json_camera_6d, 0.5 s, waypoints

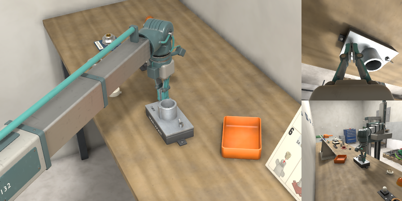R 39 -14 1587, 8 82 57, 75 33 -57, 2. Base. Camera 971, -7 -82 -57
{"arm": {"position": [0.039, -0.014, 1.587], "rotation": [0.658, -0.473, 0.586, 0.749, 0.332, -0.573], "gripper": 0.002}, "base": [0.000, 0.000, 0.000]}

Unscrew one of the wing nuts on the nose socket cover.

{"arm": {"position": [0.039, -0.014, 1.587], "rotation": [0.691, -0.457, 0.560, 0.719, 0.353, -0.599], "gripper": 0.016}, "base": [0.000, 0.000, 0.000]}
